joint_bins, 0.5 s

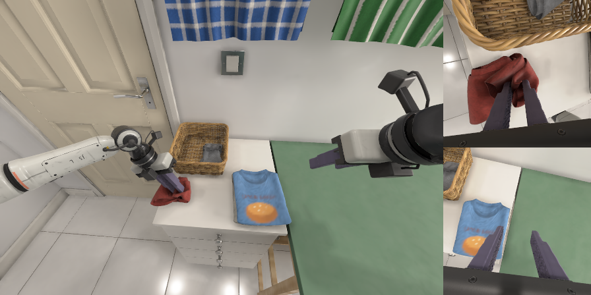R joints 91 72 -73 143 -103 90 70, 401 -255 1042, 50 0 -87, 0 -100 0, 51. L joints 63 47 -78 93 -92 71 35, 466 163 815, -4 -35 -94, -10 -93 35, 20. Torso joints 373. Base. Head 0 45. Camera 151 0 1344, 71 0 -71, 0 -100 0

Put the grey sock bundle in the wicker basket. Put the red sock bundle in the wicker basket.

128 128 128 128 128 128 128 101 145 117 115 138 100 154 157 58 128 128 128 128 128 128
